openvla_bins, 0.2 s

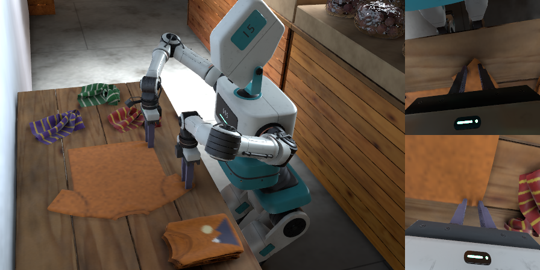R -215 28 1905, -6 84 54, -31 -53 79, 34. L -57 170 1697, -6 84 54, 32 53 -79, 34. Base. Camera 1864, 6 -84 -53

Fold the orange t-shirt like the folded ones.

128 129 127 126 129 127 57 128 129 128 128 128 128 58 128 128 128
